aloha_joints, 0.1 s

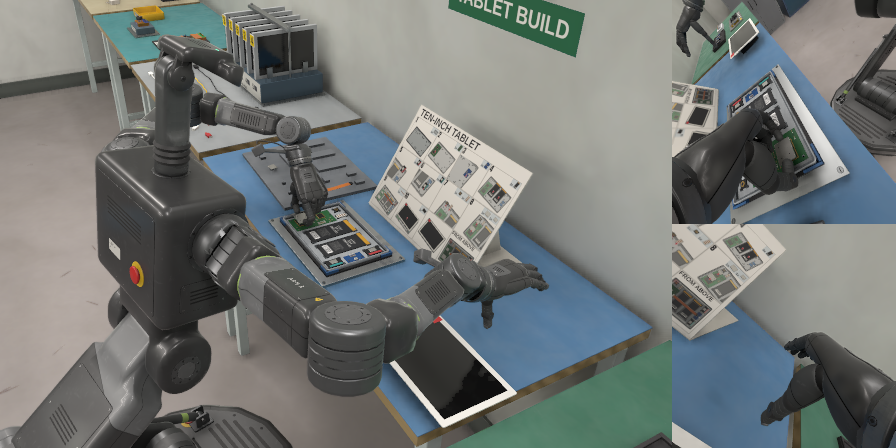R joints 52 108 -53 121 -138 25 -121, 475 -480 105, 41 -8 -91, 91 -4 42, 96, tips 15 -12 123, 21 106 124, 4 106 125, -13 107 122, -28 104 102. L joints 101 44 -95 108 113 -63 -44, 420 95 25, -3 9 -100, 20 98 9, 19, tips 17 -23 107, 17 -69 109, 7 -45 65, -10 -42 57, -22 -41 52. Torso joints 176. Base. Camera -371 -975 878, 54 64 -55, 77 -64 1
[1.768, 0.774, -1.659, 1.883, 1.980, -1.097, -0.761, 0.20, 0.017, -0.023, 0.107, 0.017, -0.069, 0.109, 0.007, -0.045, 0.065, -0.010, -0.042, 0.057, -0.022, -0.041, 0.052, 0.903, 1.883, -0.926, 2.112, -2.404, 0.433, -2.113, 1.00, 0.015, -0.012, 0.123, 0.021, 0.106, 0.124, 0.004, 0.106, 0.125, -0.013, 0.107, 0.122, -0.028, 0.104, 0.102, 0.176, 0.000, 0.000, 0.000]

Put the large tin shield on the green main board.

[1.764, 0.780, -1.661, 1.893, 1.966, -1.083, -0.761, 0.04, 0.017, -0.027, 0.105, 0.018, -0.064, 0.107, 0.007, -0.045, 0.065, -0.010, -0.043, 0.057, -0.021, -0.041, 0.052, 0.903, 1.883, -0.926, 2.112, -2.405, 0.433, -2.112, 1.00, 0.015, -0.012, 0.123, 0.021, 0.106, 0.124, 0.004, 0.106, 0.125, -0.013, 0.107, 0.122, -0.028, 0.104, 0.102, 0.176, 0.000, 0.000, 0.000]
